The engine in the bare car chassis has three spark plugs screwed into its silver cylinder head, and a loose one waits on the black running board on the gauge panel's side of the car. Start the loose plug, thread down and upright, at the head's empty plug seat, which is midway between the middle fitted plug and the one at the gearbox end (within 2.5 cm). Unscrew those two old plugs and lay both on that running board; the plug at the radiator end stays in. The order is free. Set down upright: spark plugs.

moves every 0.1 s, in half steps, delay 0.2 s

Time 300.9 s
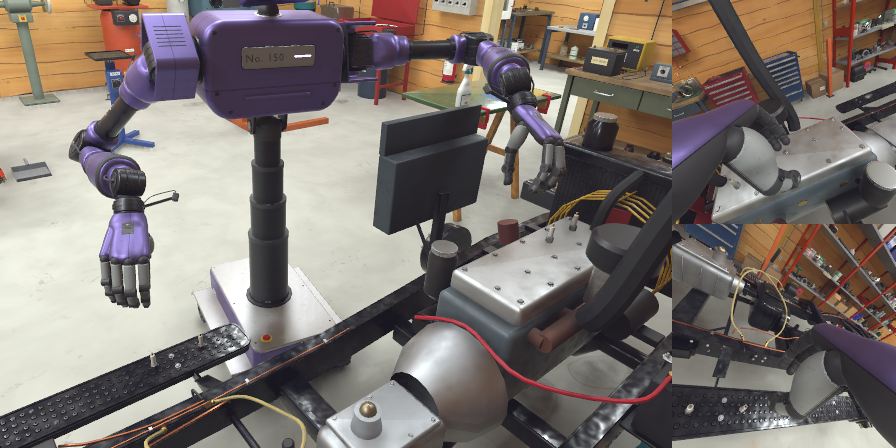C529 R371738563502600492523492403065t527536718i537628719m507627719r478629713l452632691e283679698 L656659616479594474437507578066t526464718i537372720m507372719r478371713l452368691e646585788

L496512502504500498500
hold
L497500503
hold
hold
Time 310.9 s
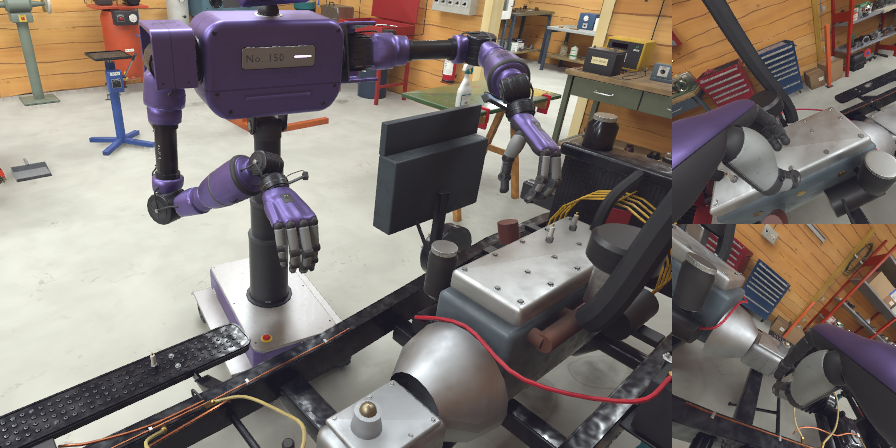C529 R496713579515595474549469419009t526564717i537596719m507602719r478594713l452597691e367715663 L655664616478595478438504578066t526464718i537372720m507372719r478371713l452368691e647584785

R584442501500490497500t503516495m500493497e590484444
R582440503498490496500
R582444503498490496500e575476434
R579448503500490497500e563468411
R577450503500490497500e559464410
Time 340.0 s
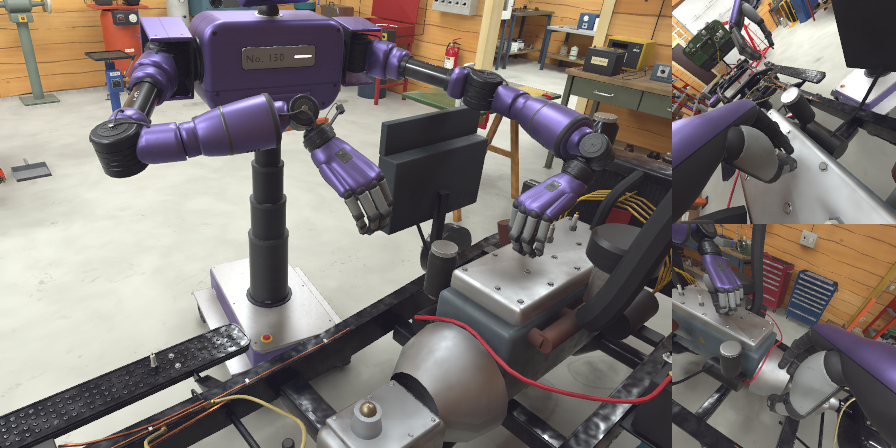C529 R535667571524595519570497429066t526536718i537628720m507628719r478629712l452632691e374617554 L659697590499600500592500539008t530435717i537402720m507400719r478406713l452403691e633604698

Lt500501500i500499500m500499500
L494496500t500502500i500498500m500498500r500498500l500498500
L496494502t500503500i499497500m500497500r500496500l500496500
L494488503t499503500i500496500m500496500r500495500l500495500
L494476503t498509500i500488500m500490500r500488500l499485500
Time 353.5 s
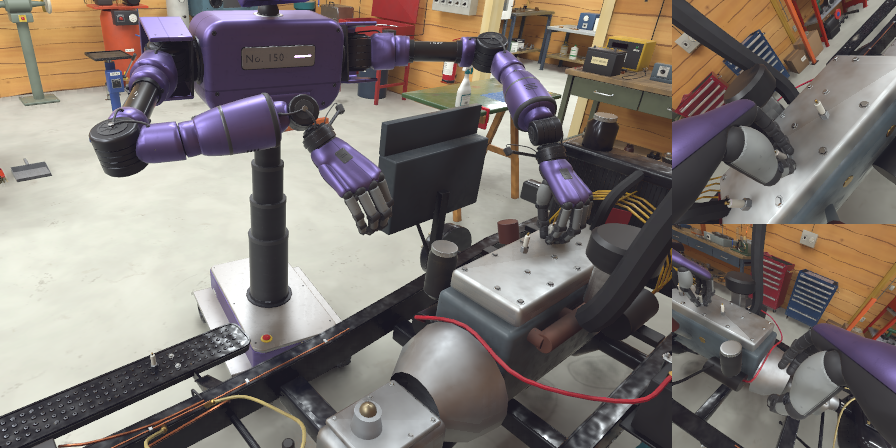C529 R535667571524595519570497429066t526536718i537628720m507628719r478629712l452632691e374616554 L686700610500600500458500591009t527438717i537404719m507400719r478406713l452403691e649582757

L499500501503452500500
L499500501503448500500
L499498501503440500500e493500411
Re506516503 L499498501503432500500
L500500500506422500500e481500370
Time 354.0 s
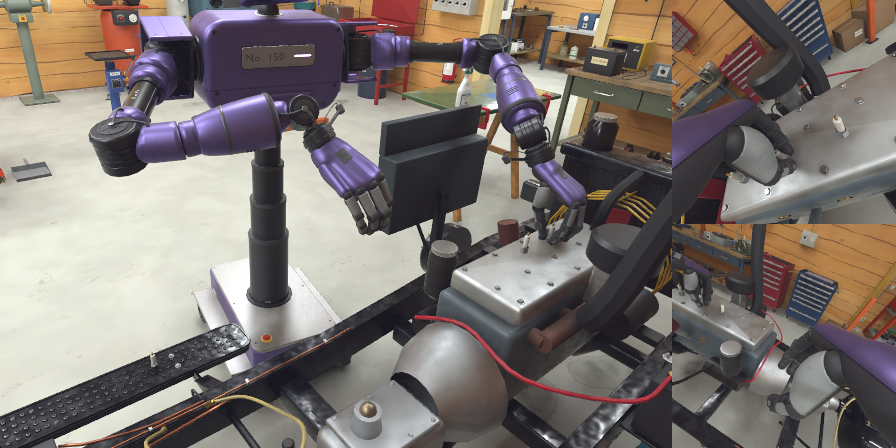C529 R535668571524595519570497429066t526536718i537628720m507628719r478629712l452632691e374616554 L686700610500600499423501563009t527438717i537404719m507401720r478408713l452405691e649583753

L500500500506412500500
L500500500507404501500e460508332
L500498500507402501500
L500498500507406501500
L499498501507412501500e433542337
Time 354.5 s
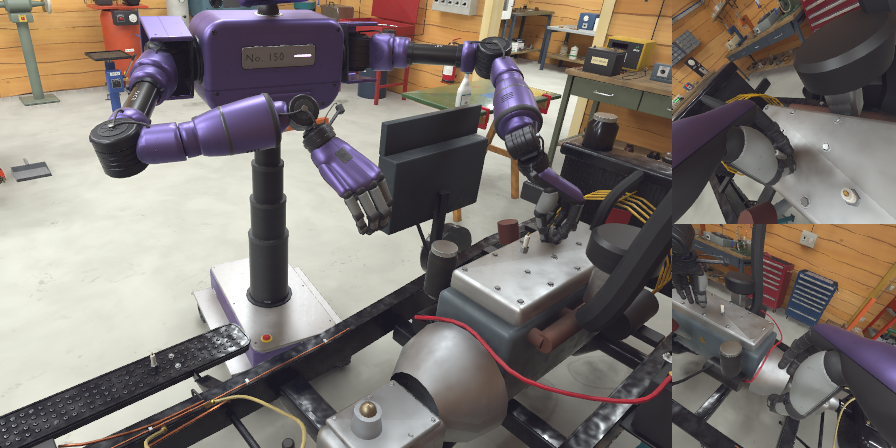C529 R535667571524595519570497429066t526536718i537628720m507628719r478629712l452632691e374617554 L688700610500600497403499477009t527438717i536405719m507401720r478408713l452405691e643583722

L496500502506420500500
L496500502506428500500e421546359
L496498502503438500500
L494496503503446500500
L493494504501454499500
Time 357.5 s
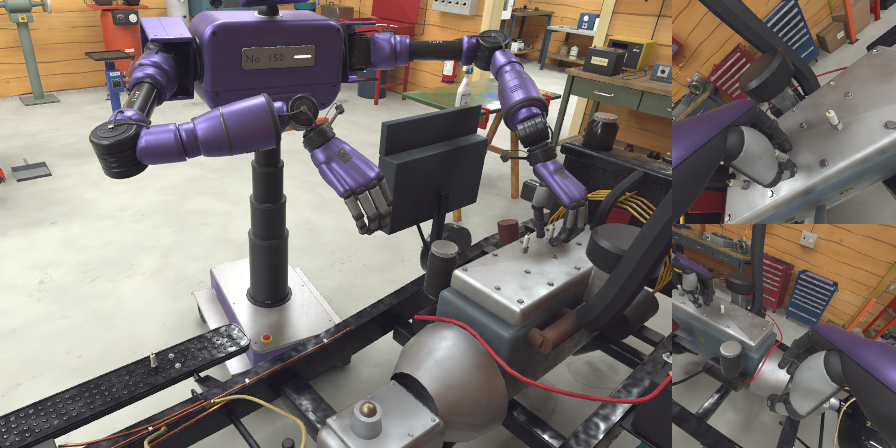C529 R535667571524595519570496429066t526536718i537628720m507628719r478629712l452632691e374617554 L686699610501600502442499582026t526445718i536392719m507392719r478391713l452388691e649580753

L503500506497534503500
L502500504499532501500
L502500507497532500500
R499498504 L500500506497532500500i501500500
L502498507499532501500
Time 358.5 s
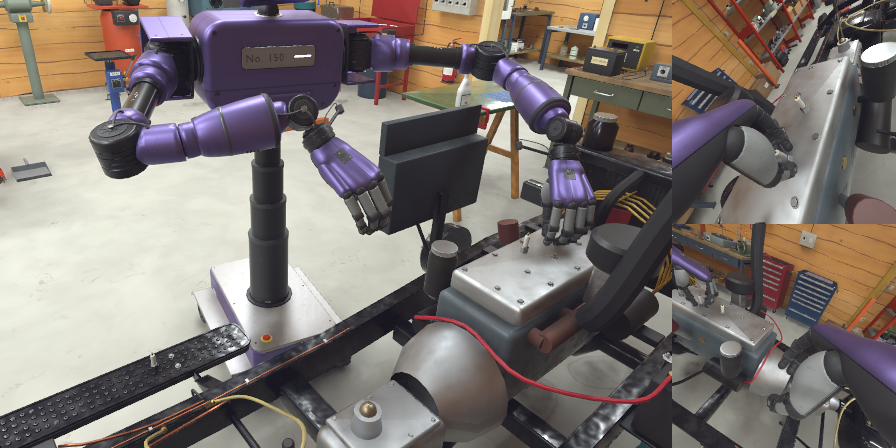C529 R535667571525595519570496428066t526536718i537628720m507628719r478629712l452632691e374618554 L686700611501600500512500599026t526445718i538392719m507392719r478391713l452388691e649592754

L497498503501550501500e486536392
L497500503501542501500
L499498501501528501500
L499500504503512500500
hold
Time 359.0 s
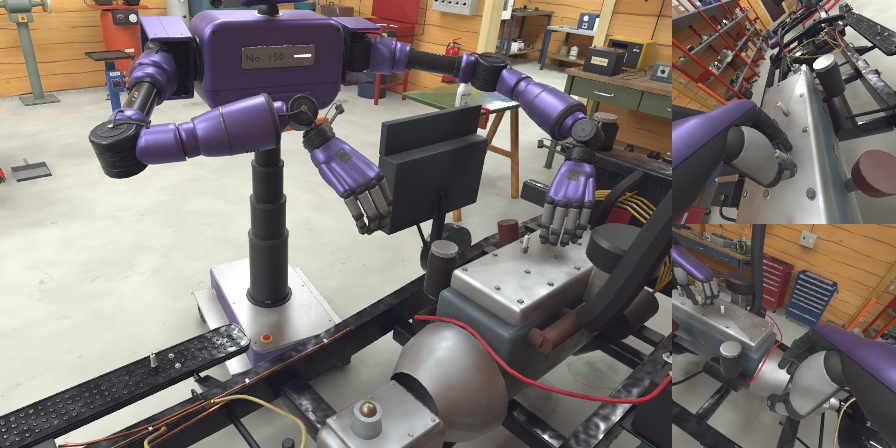C529 R535667571525595519570496428066t526536718i537628720m507628719r478629712l452632691e374618554 L686699612500600498552501585026t526444718i537392719m507392719r478391713l452388691e648598740

L497498503503498500500
L499498501
hold
L499498504500498500500t500496500i500505500m500504500r500506500l500506500
L499498504500494500500
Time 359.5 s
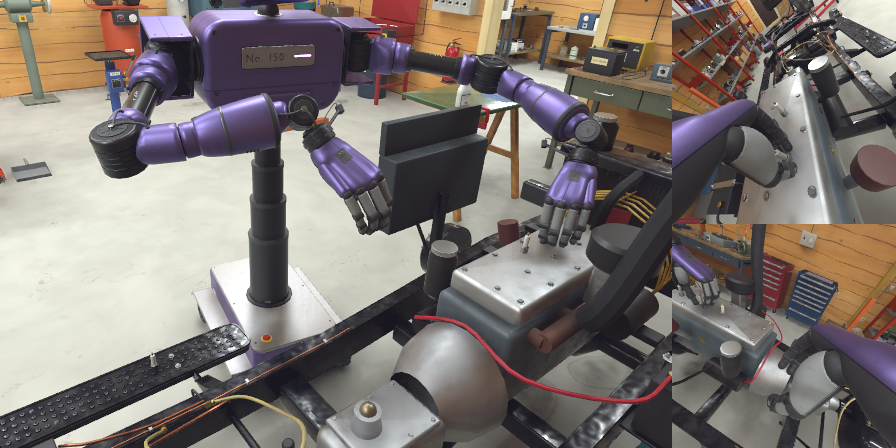C529 R535667571524595519570497429066t526536718i537628720m507628719r478629712l452632691e374618554 L686700612500600500553500585026t526444718i537392719m507392719r478391713l452388691e647598738

L499498501500488500500t500495500i500505500m500505500r500506500l500506500
L499498501500484500500t500496500i500505500m500505500r500506500l500506500
L497498503499480499500t500501500i500505500r500506500l500506500
L497498503499468499500t500501500i500506500m500505500r500506500l500506500e502494507
L497498503499458499500t500498500i500501500m501500500
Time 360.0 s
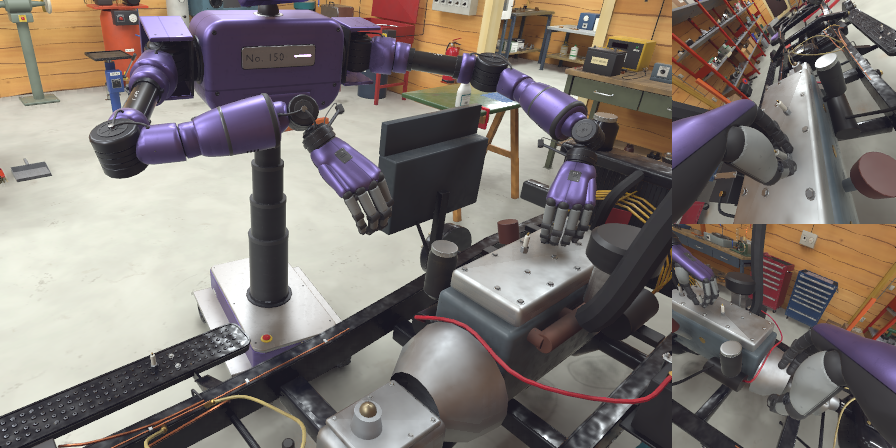C529 R535667571524595519570497429066t526536718i537628720m507628719r478629712l452632691e374618554 L686700612500600501542499591014t526440718i537400720m507399719r478401713l452398691e648597743

L500498503497454500500t501489497i500503498m501502499
L499498504497454500500t502481495i499507497m501504498
L499498504497456500500t502478493i499510496m500507497e500480503
L499496501497460497500
L499496501499464499500i499512496m500508497r500501500l500501500
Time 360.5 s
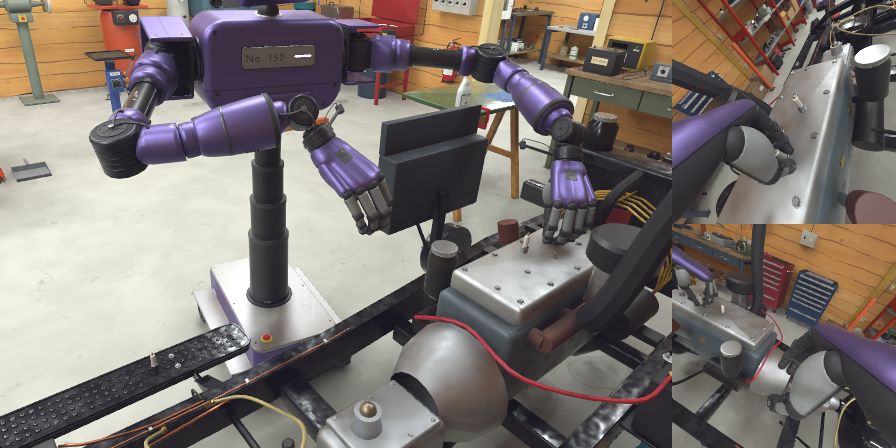C529 R535667571524595519570497429066t526536718i537628720m507628719r478629712l452632691e374618554 L686700611499600501505499600010t527437717i537402719m507399719r478404713l452401691e649591753

L499496501499466499500
L499498501500466500500
L499498501501468499500
L499498501501468499500e499498463
L499498501501466499500
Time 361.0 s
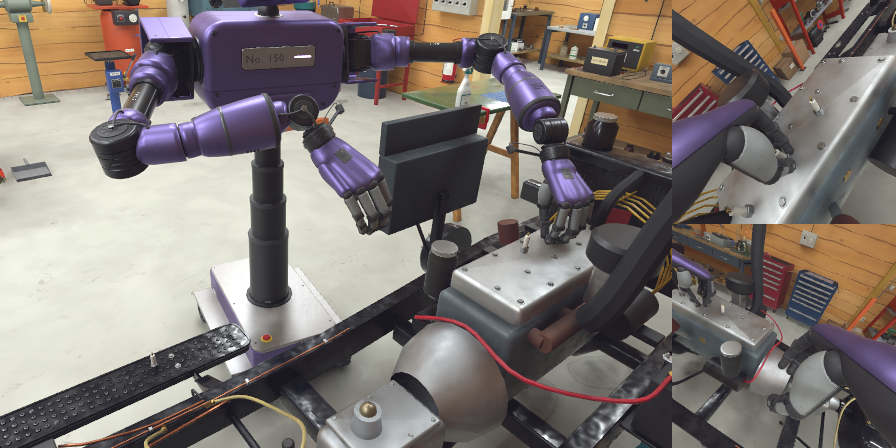C529 R535667571524595519570497429066t526536718i537628720m507628719r478629712l452632691e374618554 L686700611499600500467500594009t527437717i536403719m507399719r478405713l452402691e649582757

L499498501501462499500
L499498501501460499500
L499498501501454499500e500520448
L499498501503448500500
L500498500501440501500
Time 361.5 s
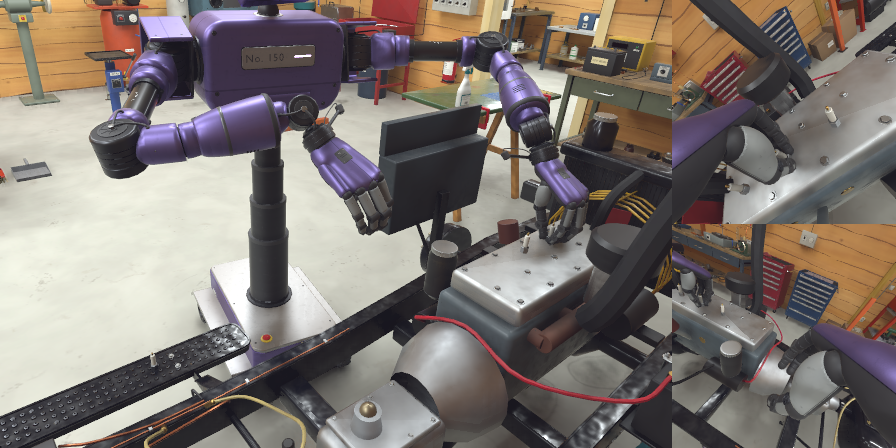C529 R535668571524595519570497429066t526536718i537628720m507628719r478629712l452632691e374618554 L686700610500600499433500574009t527437717i536403719m507399719r478405713l452402691e649583755

L500498500503430500500
L500498500503420500500e483506372
L501498499506412500500
L501498499507404501500e460512329
L503498500507400501500
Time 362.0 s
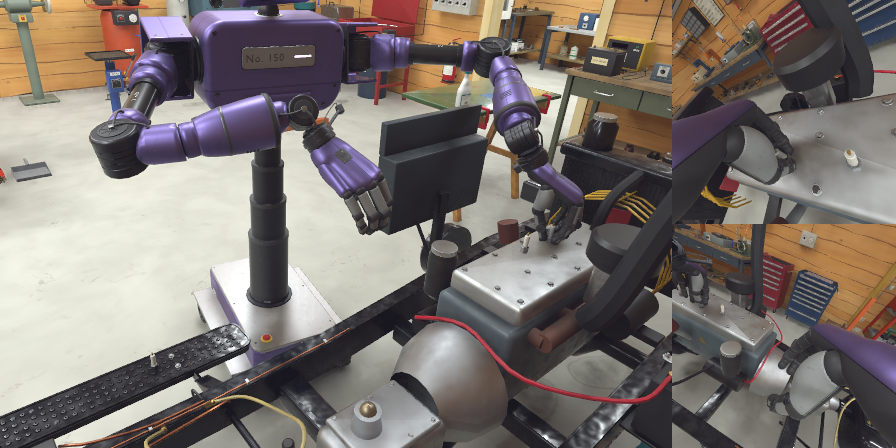C529 R535667571524595519570497428066t526536718i537628720m507628719r478629712l452632691e374618554 L687700610500600497402500521009t527437717i536403719m507400719r478405713l452402691e648584742

L501498501507404501500e438530325
R500498503 L499498501507412501500t500479493i500510496
L499498501506422500500e427536347
L497498503504430498500
L497496503504440498500
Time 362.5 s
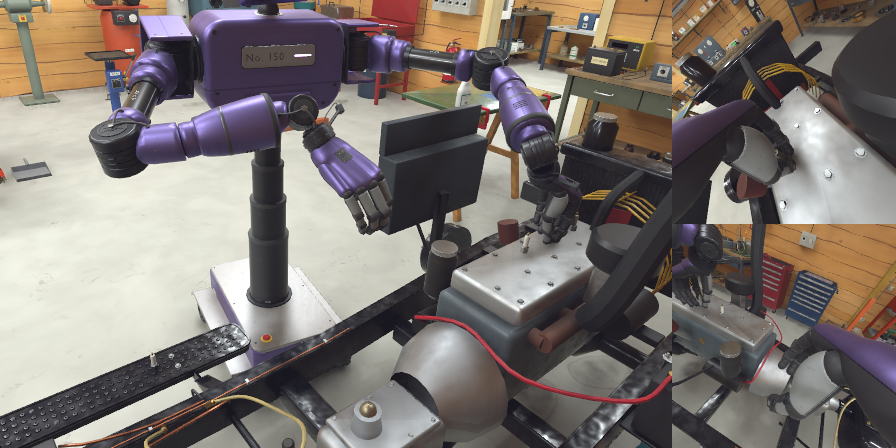C529 R535667571524595519570496428066t526536718i537628720m507628719r478629712l452632691e374617554 L688700610499600498428498430009t526437717i537404719m507400719r478405713l452402691e636589703

L497496506504446498500
L496492507501456499500
L493488507501468499500
L493488507500484497500
hold
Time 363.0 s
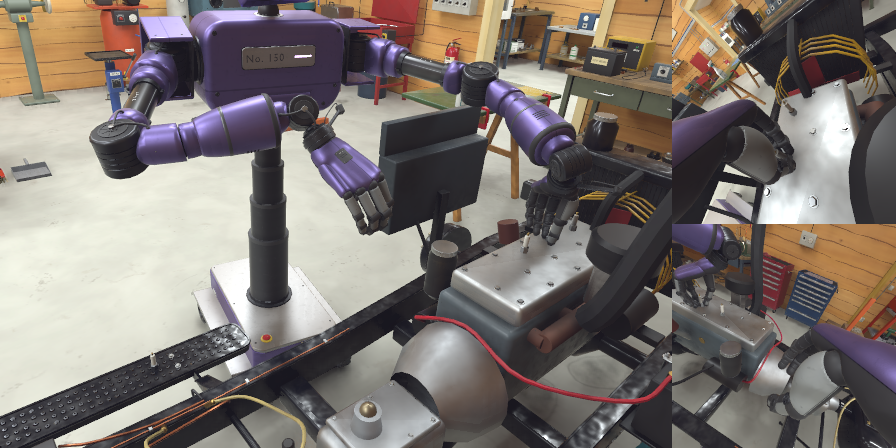C529 R535668571524595519570497428066t526536718i537628720m507628719r478629712l452632691e374618554 L688699610498600500467500405009t526437717i537404719m507399720r478405713l452402691e625596686

hold
hold
L495492506500508500500t500483495i499508497m501507497
L495496506500514500500t500493498i499503499m500503499
L496498504500524500500t500501500i500499500m500499500
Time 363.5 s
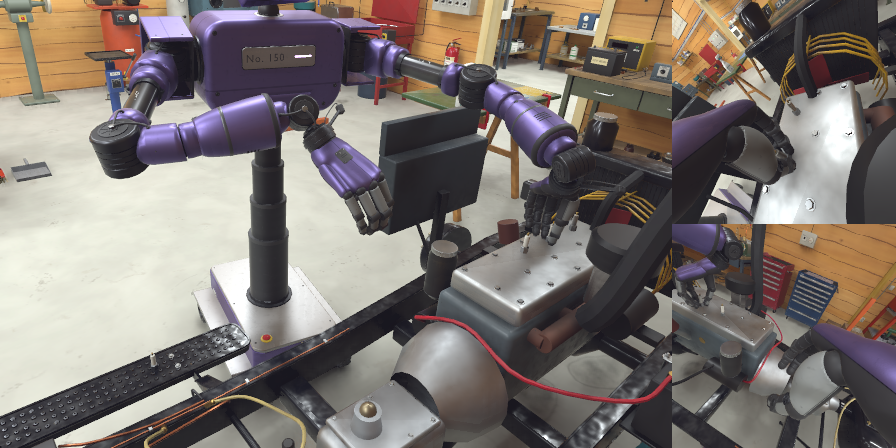C529 R535668571524595519570497429066t526536718i537628720m507628719r478629712l452632691e374618554 L688699610500600500471500404009t527437717i537403719m507399720r478405713l452402691e623597683

L497498503499536501500t500502500i500498500m500498500r500498500l500498500e503494506
L496498502499548501500t499503500i500497500m500496500r500496500l500496500
L496496502499558501500t499504500i500496500m500496500r500495500l500495500
L496498502500566503500t499506500i500492500m500494500r500488500l500489500
L496498502500572503500i500492500m500496500r500489500l500489500e529484554
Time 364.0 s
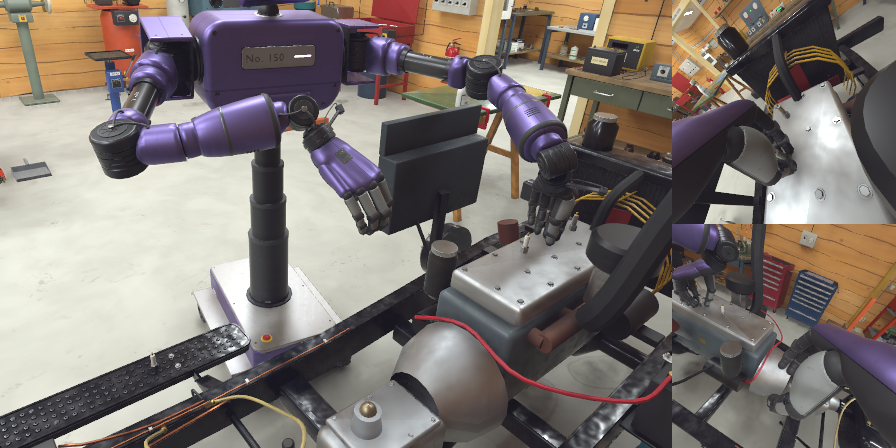C529 R535667571524595520570497429066t526536718i537628720m507628719r478629712l452632691e374618554 L688699610501600501443501418016t527440717i537400719m507396720r478403713l452400691e630592692

L496498502497582503500t500502500i500495500
L494498503497594503500r500498500e539480591
L495498506499602504500
L492498506499604504500e534498611
L493498507496598504500t499500500e525506605
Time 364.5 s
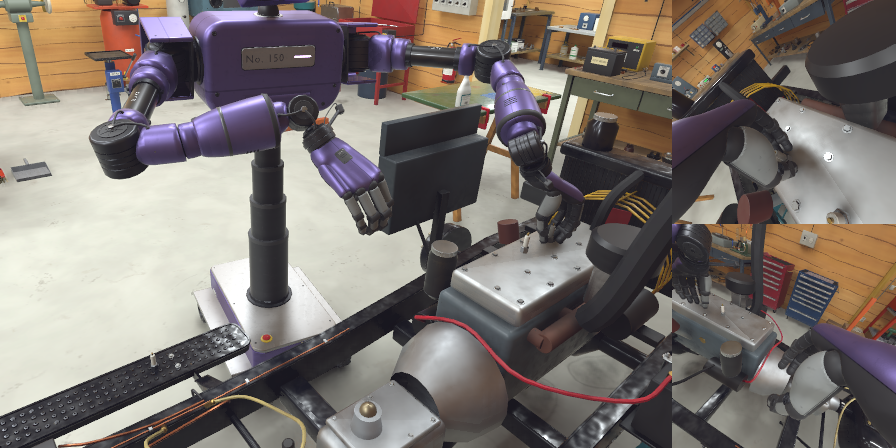C529 R535667571524595520570497429066t526536718i537628720m507628719r478629712l452632691e374618554 L687699610501600502400501493026t527444717i537392719m507392720r478391713l452388691e644582724

L493498507494586503500e517510587
L495498509494576503500e510510569
L495498506494568503500i499500501e506512546
Re507504501 L495498506494560503500e502502524
L495498506494552503500e500502508
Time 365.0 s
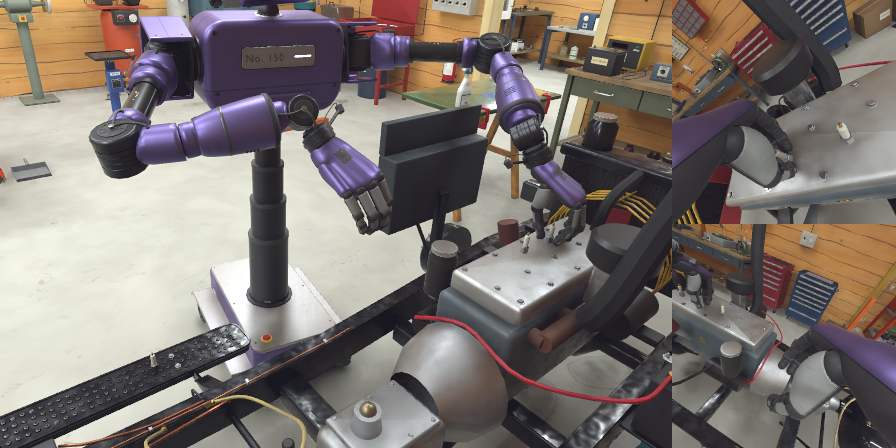C529 R535668571524595519570497429066t526536718i537628720m507628719r478629712l452632691e374618554 L686700610501600503426498567026t526444717i537392719m507392720r478391713l452388691e649582750

L496498507494546503500e500506497
L499500507496540502500
L500500506496538502500
L497500506496536502500
L499498504497534500500i501500500
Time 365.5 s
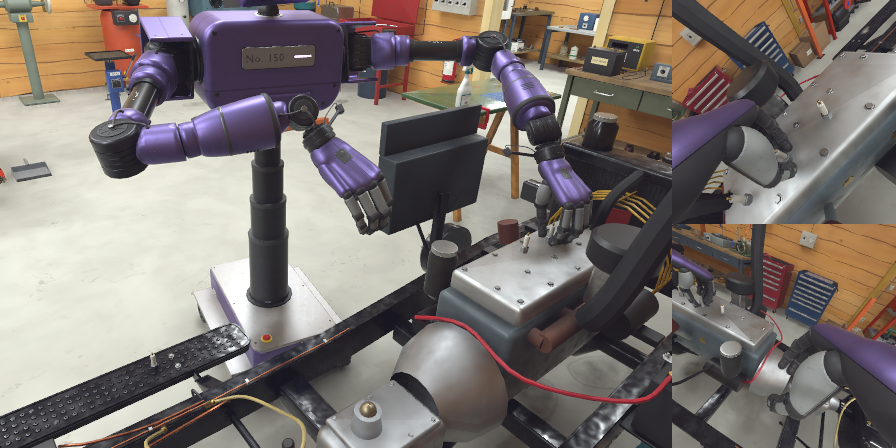C529 R535667571524595519570497429066t526536718i537628720m507628719r478629712l452632691e374618554 L686699611500600502459498591026t526444717i536392720m507392720r478391713l452388691e649581755

L499498504497532500500
L499498504499534501500
L499498504499536501500
L499498504499538501500e497534448
L499500504499542501500
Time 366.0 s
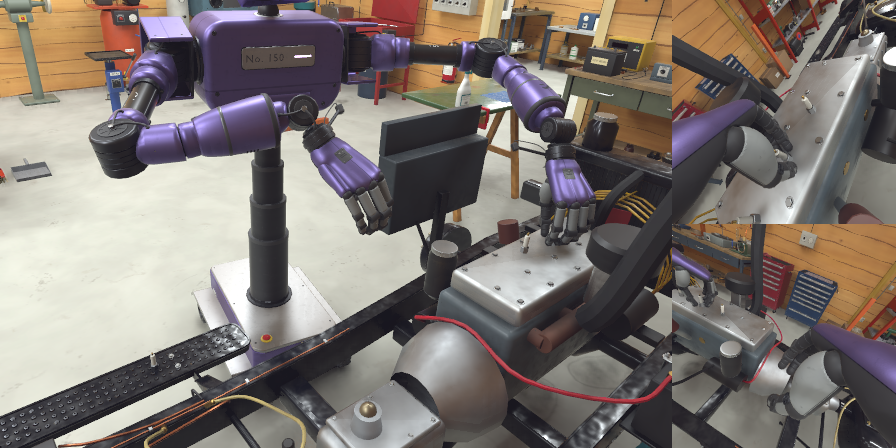C529 R535667571525595519570496428066t526536718i537628720m507628719r478629712l452632691e374618554 L686699611500600501496499600026t526444717i537392720m507392720r478391713l452388691e650589756

L499498504499546501500
L499500504500552500500
L500500503500550500500
L496498502501540501500
L496498502503526500500
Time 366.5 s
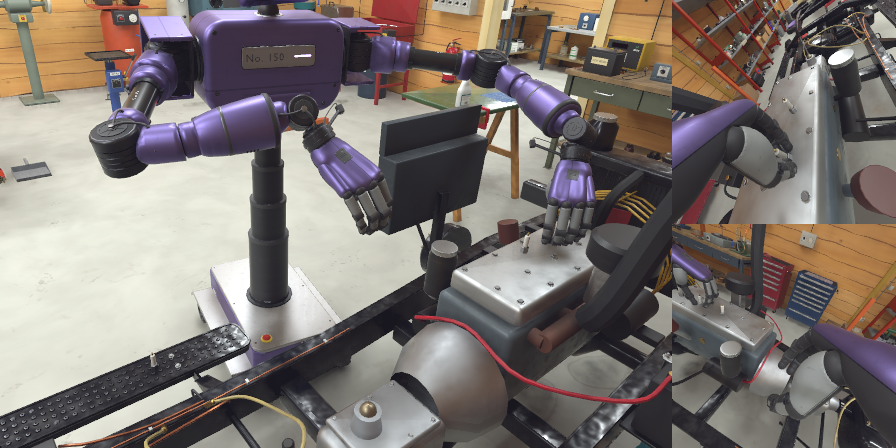C529 R535667571525595519570496428066t526536718i537628720m507628719r478629712l452632691e374617554 L687699612501600499537501593026t526444717i537392720m507392720r478391713l452388691e649595748

L497498503503512500500
hold
hold
L499498501
Lt500496501i500506500m500506500r500506500l500506500
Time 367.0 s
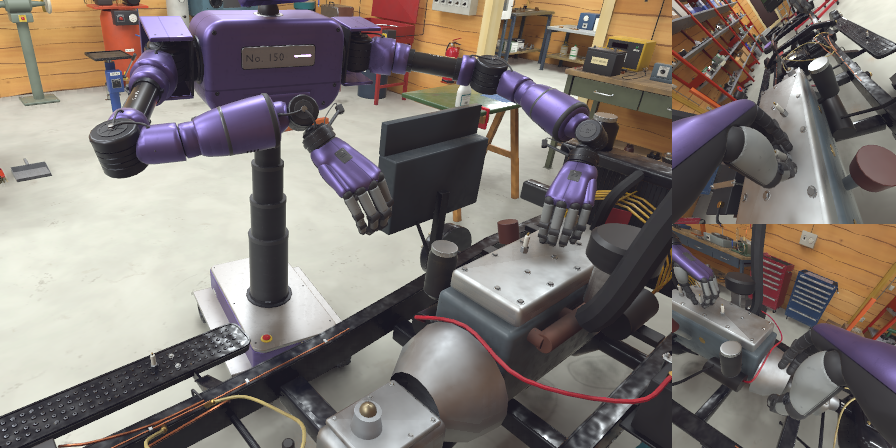C529 R535667571524595519570497429066t526536718i537628720m507628719r478629712l452632691e374617554 L686699612500600500553500585026t526444717i537392720m507392720r478391713l452388691e647599739

L499498501500494500500e492502462
L499496501500488500500t500495500i500507499m500506499r500506500l500506500e493500475
L497498503499484499500t500493499i500507499m500506499r500506500l500506500
L497498503499478499500t500494500m500506500r500506500l500506500
L499496504499466499500t500499500i499504500m501500500r500506500l500506500
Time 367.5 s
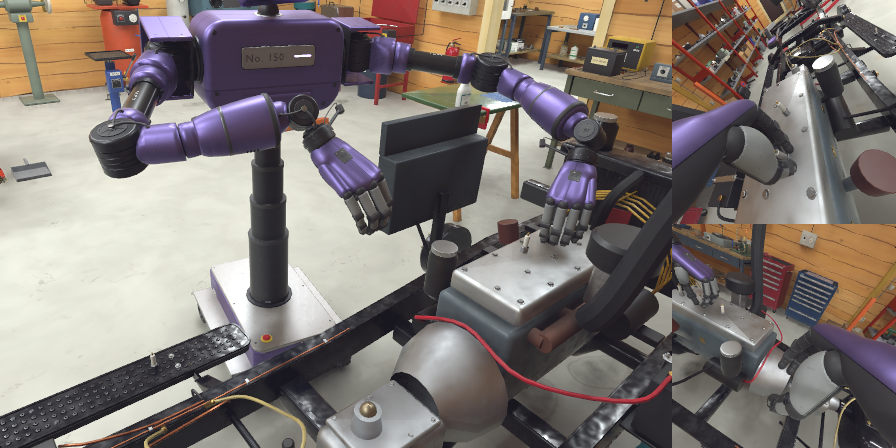C529 R535667571524595519570497429066t526536718i537628720m507628719r478629712l452632691e374617554 L686700612500600501546500589014t526440718i537400719m507399719r478399713l451395691e648597742

L499498501499458499500t501494498i499501499m501502499
L499498504497454500500t502485495i499505498m500504497
L499498504497454500500t503477492i499509496m500507496e502480507
L499496501497456500500m500507497
L499496501499460499500t502479493i499511496m501508497r500501500l500501500
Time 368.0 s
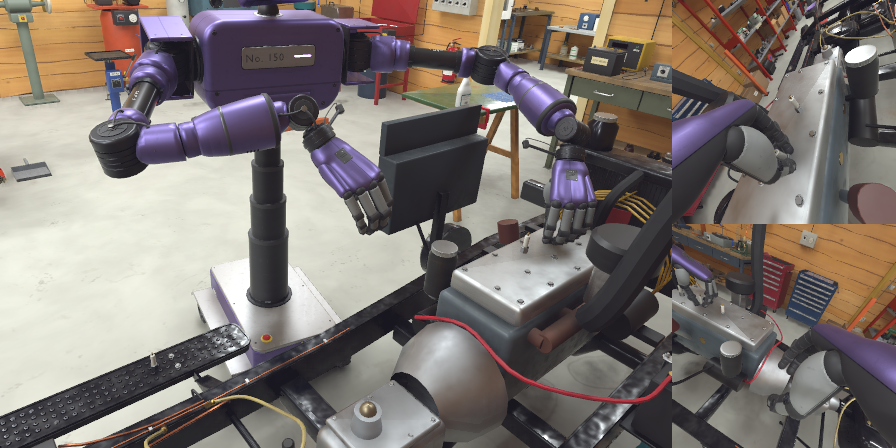C529 R535667571524595519570497429066t526536718i537628720m507628719r478629712l452632691e374617554 L686700611500600501508499600010t526437717i537402719m507399719r478405713l451401691e649591753

L499496501499464499500
L499496501499466499500
L499496501499468499500
L497496500501468499500
L497496500501466499500e499500463
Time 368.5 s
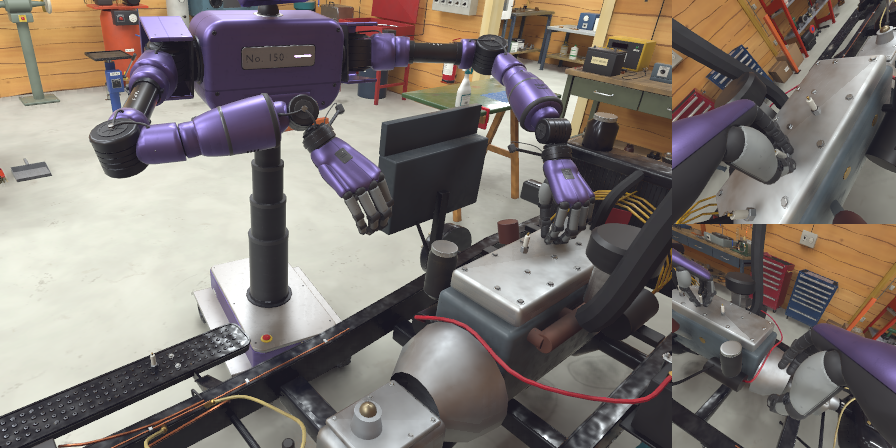C529 R535667571524595519570497429066t526536718i537628720m507628719r478629712l452632691e374617554 L686700611500600500472500596009t526436717i537402719m507399719r478405713l451402691e649583757

L499496501501464499500
L499496501501462499500
L499496501503460500500
L499496501503454500500
L500496500503446500500e494498421
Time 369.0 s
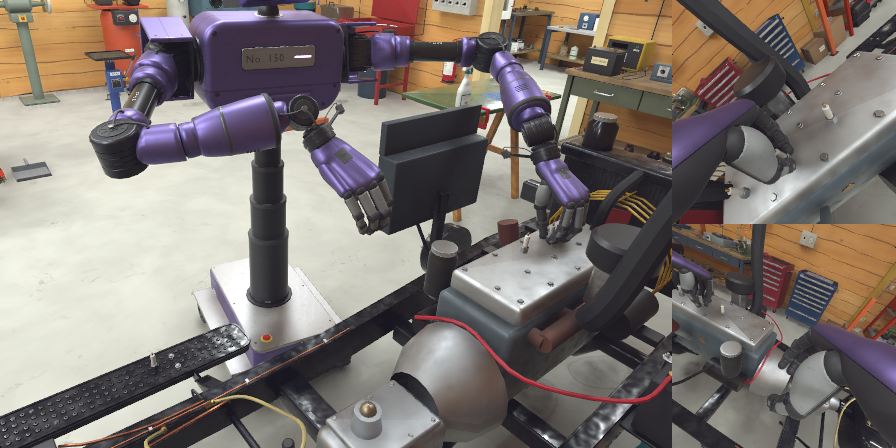C529 R535667571524595519570497429066t526536718i537628720m507628719r478629712l452632691e374618554 L686700611500600500439500580009t527436717i537402719m507399720r478405713l451402691e649582756

L500496500503438500500
L500496500503428500500e486496389
L501496499503418500500
L501496499506410500500e470508347
L503496500507404501500e458512327
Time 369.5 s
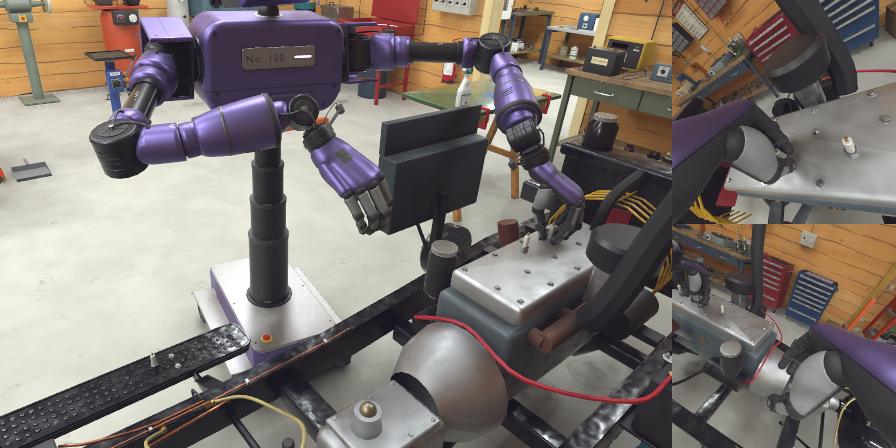C529 R535668571524595519570497428066t526536718i537628720m507628719r478629712l452632691e374618554 L686700610499600498406500535009t527436717i537402719m507399719r478405713l451402691e648581745

L503496500507402501500
L501496501508406500500e437536330
L501496501507414498500t501479493
L500496503506422500500e428548354
L499496504506430500500
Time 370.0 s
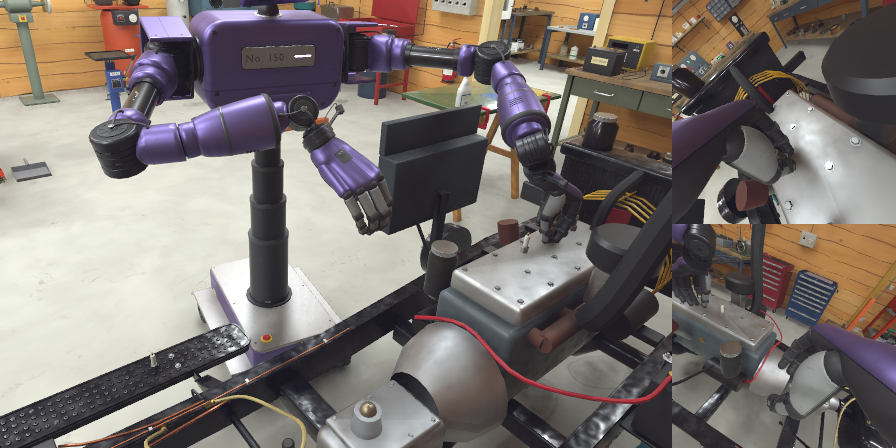C529 R535667571525595519570496428066t526536718i537628720m507628719r478629712l452632691e374617554 L688699610499600498415498447010t526437717i537403719m507400719r478406713l451402691e640584713

L499496504504440498500e422554375
L497494506501448499500
L496490507501458499500
L495488509501468499500
L495488509501484499500
